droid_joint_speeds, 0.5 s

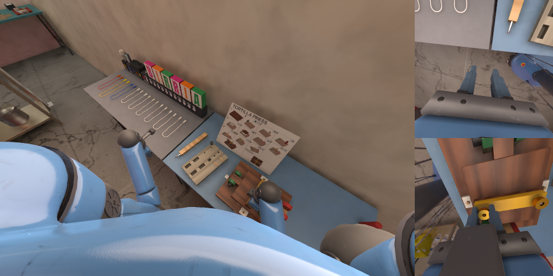R joints -9 -31 139 -1 -107 -49, 234 -192 128, 0 -1 -100, 85 -53 0, 25. L joints 29 -4 130 0 -112 114, 381 382 198, 21 11 -97, -58 -79 -22, 34. Torso joints 808. Base. Camera 98 11 870, 53 8 -84, 16 -99 0

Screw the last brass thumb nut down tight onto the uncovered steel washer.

[0.00, -0.01, -0.01, 0.00, 0.01, 0.00, 1.00, 0.00, 0.00, 0.00, 0.00, 0.00, 0.00, 0.64, 0.000, 0.000, 0.000, 0.000]
